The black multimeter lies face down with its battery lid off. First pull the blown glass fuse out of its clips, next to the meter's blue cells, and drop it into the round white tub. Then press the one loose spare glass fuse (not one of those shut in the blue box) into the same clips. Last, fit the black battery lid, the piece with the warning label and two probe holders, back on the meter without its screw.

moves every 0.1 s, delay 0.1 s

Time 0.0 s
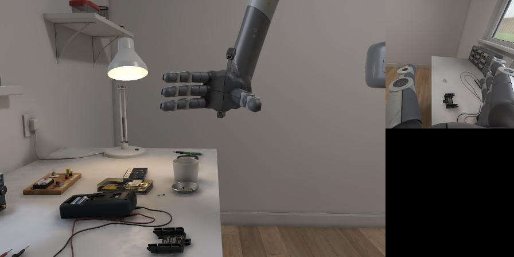C509 R507512422470507405405487529152t500408676i530590678m500590678r470590678e564416477

hold
Ri500503499r500503499
Ri500513494r500513494
Ri500520490r500520490
Ri500527483r500527483
Ri500521485r500521485
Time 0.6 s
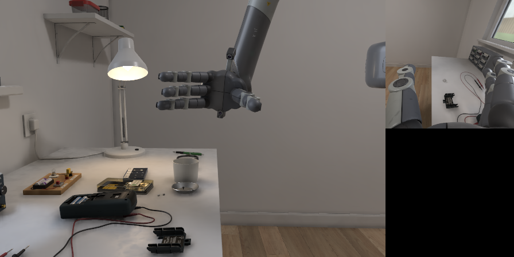C509 R507512422470507405405487529152t500407676i530610668m500590678r470610668e564416477

Ri500514489r500514489
Ri500507494r500507494
hold
Rt500501500m500499500
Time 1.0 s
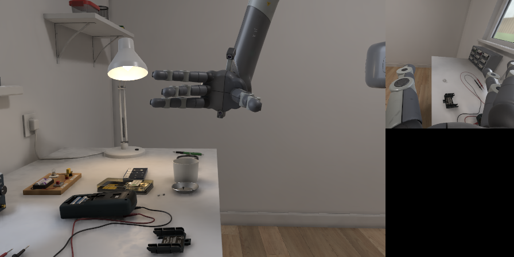C509 R507512422470507405405487529152t500407676i530624657m500590678r470624657e564416477

R497500501501502498500t500509500m500491500
R492501502502505496500t500512500m500488500
R486503503504507494500t500511499m500489499
R482504505505509492500t500509499m500490499
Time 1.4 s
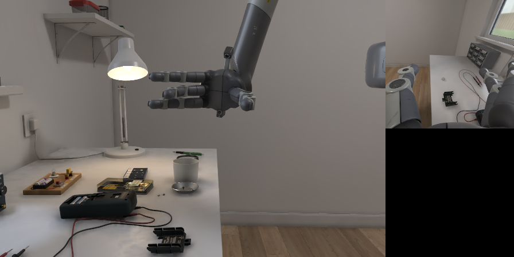C509 R503513423465512407406491534136t500419676i530624657m500578678r470624657e563413475

R479503505506512490500t500507500m500489500
R477503505506513489500t500507500m500488500
R476504506507513489500t500507500m500488500
R476505506507513488500t500507500m500488500
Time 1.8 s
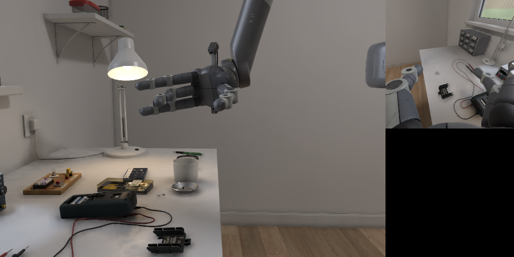C509 R492515425452527417414502551114t500427676i530624657m500564678r470624657e560406465

R476504506507513488500t500508500m500488500
R475503506507514489500t500508499m500488500
R475504506507514489500t500509500m500488500
R475504505507513489500t500509500m500488500
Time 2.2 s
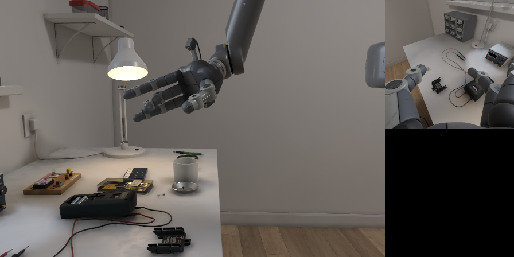C509 R481518428443543431427511567090t500436676i530624657m500549678r470624657e558399453

R475504505507513489500t500510500m500488500
R475504506507514489500t500510500m500488500
R475503505508513488500t500510500m500488500e495489466
R475504505508513488500t500510500m500488500e494492466
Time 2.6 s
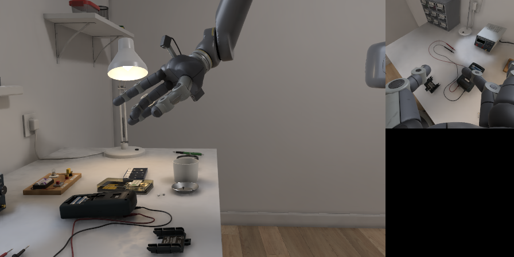C509 R470520431440560447444515581065t500446676i530624657m500535678r470624657e556394441

R474504505507513489500t500511500m500488500
R474505505507513489500t500512500m500495500
R474504506508513488500t500512500m500495500
R474504505508513488500t500512500
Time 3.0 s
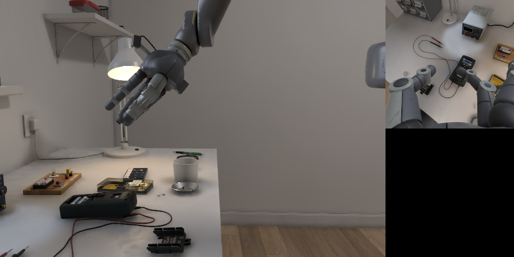C509 R459522434444575466464515592043t500459676i530625657m500525678r470624657e553394428

R474505505507513489500t500513500m500498500
R474506505507513489500t500509500
R473513505508513489500t500509497i500497503m500486495r500497503
R473522504508513489500t500504500i500501500m500499500r500501500
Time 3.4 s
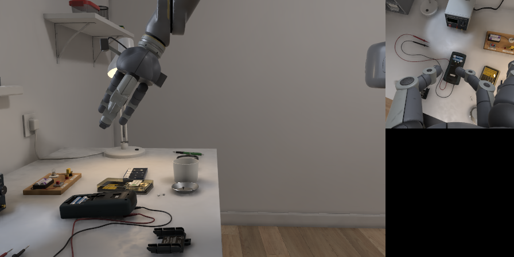C509 R447526437453587484485510598026t500471676i530624657m500520677r470624657e545400414

R476534502507512490500t500508498i500499501m500491497r500499501
R480542501506510491500t500516495i500496504m500483492r500496504
R485544501504507493500t500501501i500501499m500506502r500501499
R489541501503505496500t500496502i500503497r500503497
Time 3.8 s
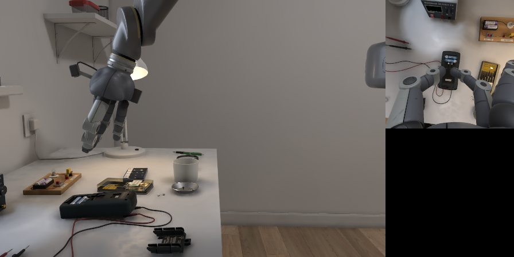C509 R438543438464593497501503600003t500482673i530621660m500508673r470621660e534420402

R492534501503504497500e488536487
R495524500502503498500e491528490
R497514499501502499500m500502500e496515496
R499506500
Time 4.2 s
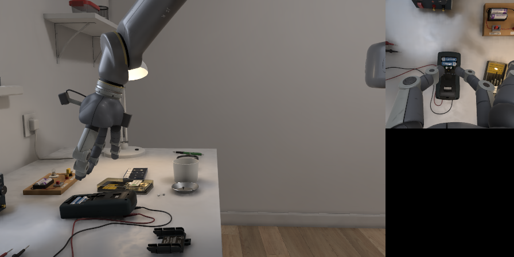C509 R435554438468595502506501600024t500475676i530625657m500523678r470625657e530432398

hold
hold
R499503500500499497500t500505500m500495500
R498507501500499494500m500496500
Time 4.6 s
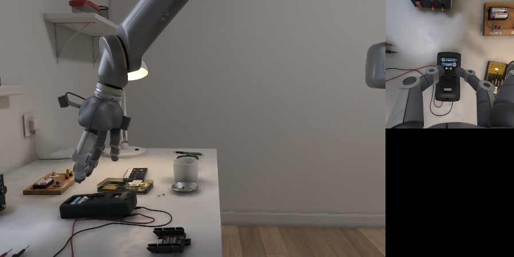C509 R435555438469595502506500600023t500476676i530625657m500522678r470625657e529434398

R498510501500500493500t500509497i500497503m500487495r500497503
R498510500500500493500t500503500i500500501m500497500r500500501
R498509501500500493500t500504500m500497501
R499509501500500493500t500502501i500501499r500501499
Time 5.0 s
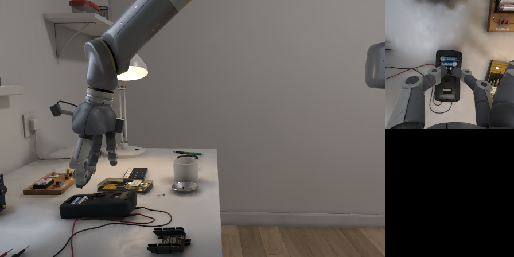C509 R435559438480598502506500600011t500482675i530624658m500515677r470624658e527444400

R500509501t500503501m500497501
R500509500499500498500t500510496i500499500m500483493r500499500
R500507500t500502500i500501499m500498500r500501499
R501507500i500503497r500503497
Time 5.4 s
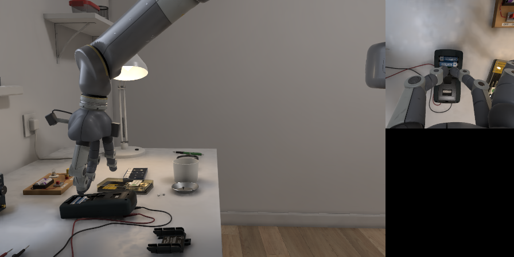C509 R435563439485599501506500600000t500487674i530620661m500507676r470620661e526449402

Ri500503497r500503497
Ri500505496r500505496
hold
Rm500501500
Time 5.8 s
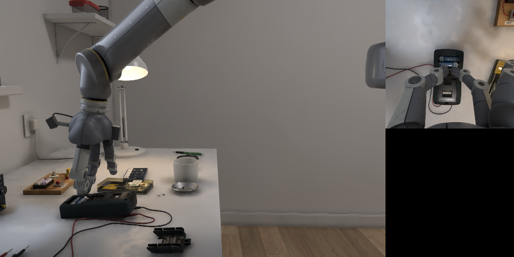C509 R435564439484599501506500600003t500485675i530622659m500512678r470622659e526450402

R500500500
R500502501498500500500
R501504502496500500500i500502498r500502498
R501504502496500500500
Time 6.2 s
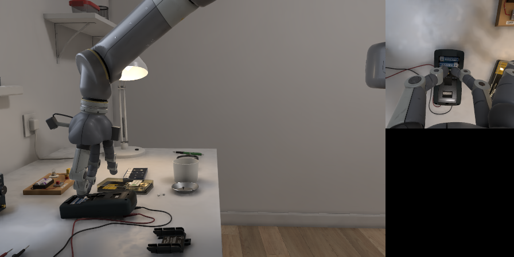C509 R435565439484599498506503600004t500485675i530624658m500513678r470624658e525450404

R501503500
R500502500
R500502500
R500502501
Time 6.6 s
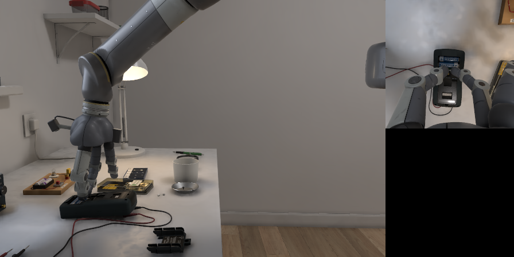C509 R435566439484599496506505600004t500485675i530623659m500513678r470623659e525451405

hold
R501501500
hold
Rm500501501
hold
Rm500502501
hold
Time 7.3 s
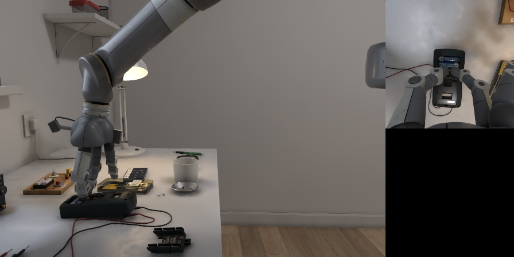C509 R435566439484599496506505600003t500485675i530623659m500512678r470623659e525451405

Rt500503501i500502498m500497501r500502498
Rt500504500m500496500
Rt500505500m500495500
Rt500503499i500502498m500495498r500502498
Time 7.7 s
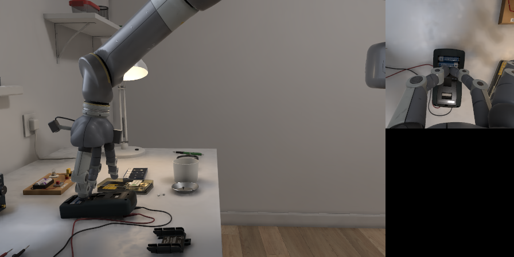C509 R435566439484599497506504600000t500488676i530622659m500509678r470622659e525451405

Rt500504498i500501499m500493497r500501499
Ri500499500m500492496r500499500
Rt500505497i500499501m500491495r500499501
Rt500506497m500490495
Rt500507497i500501499m500489495r500501499
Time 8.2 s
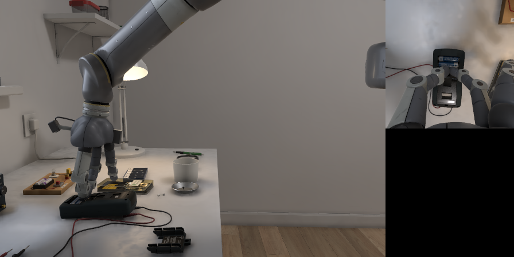C509 R435567439484599496506505600000t500488676i530619662m500509678r470618663e525451405

Rt500508497m500488495
Rt500508496i500498502m500487494r500498502
Rt500509496i500495504m500486493r500495504
Rt500510496i500493505m500485493r500493505
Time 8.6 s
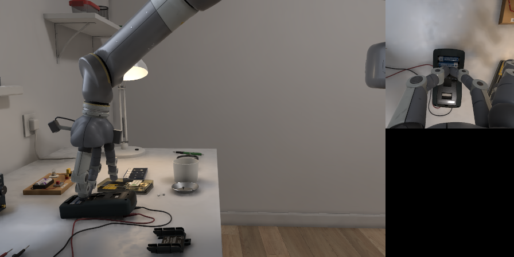C509 R435567439484599496506505600000t500488676i530618663m500509678r470617663e525451405

Rt500511495m500483492
Ri500495504r500495504
Rt500512494i500493504m500481490r500493504
hold
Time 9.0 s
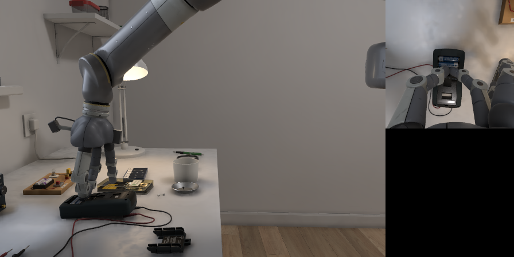C509 R435567439484599496506505600000t500488676i530611668m500509678r470611668e525451405

Rt500514493i500499501m500479489r500499500
hold
Rt500515493i500506496m500478488r500507496
hold
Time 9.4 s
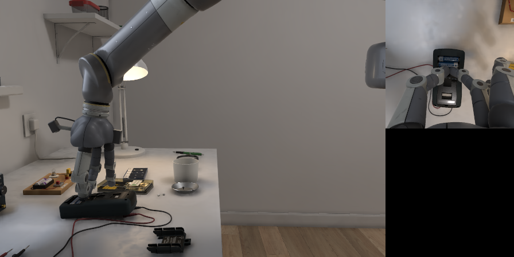C509 R435567439484599496506505600000t500488675i530607671m500509678r470604673e525451405

hold
hold
hold
Ri500503498r500499501
hold
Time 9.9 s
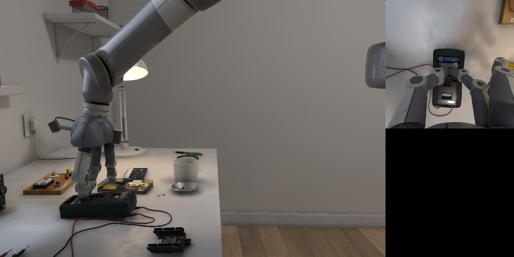C509 R435567439484599496506505600000t500488676i530605672m500509678r470609670e525451405

hold
hold
hold
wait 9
R500500499505499500500
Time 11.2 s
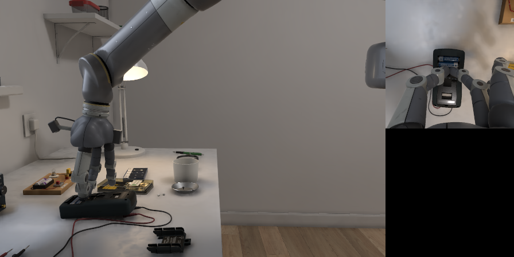C509 R435567439484599496506505600000t500488676i530605672m500509678r470606672e525451405

R500500497510499500500
R500501496512499499500t500516492m500475487
R500502496513499499500t500519490m500470483
R501503496515499499500t500522488m500466479
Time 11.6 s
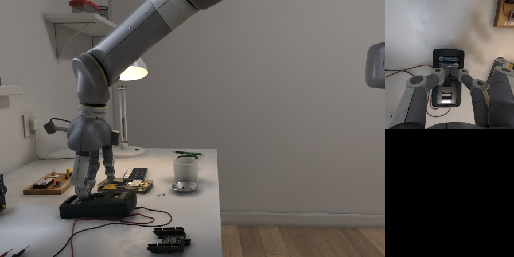C509 R435566438485598512504488599000t500489675i530605672m500509678r470606672e526453395

R501503496515499499500t500525486m500461474
R500503498510499499500t500528484m500457470
Rt500530482m500453466
R501503501
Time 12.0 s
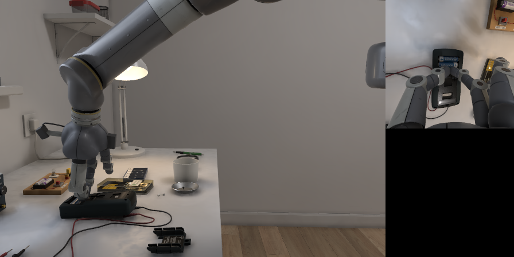C509 R435566437485595526503474596000t500489675i530605672m500509678r470606672e528457387

R501503501500500500500
hold
R501503501501500500500
R501504499506500499500
R501504498511499499500
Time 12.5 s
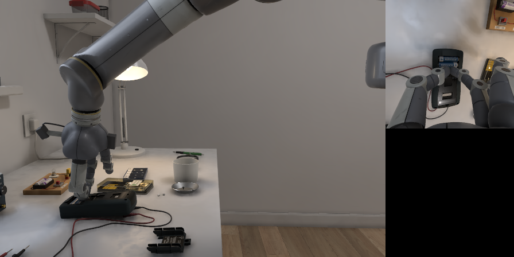C509 R435566437485595528503472596000t500489675i530605672m500509678r470606672e528458385

R501505497514499499500
R501505497516499499500
R501506497517498499500
R501507497516499499500
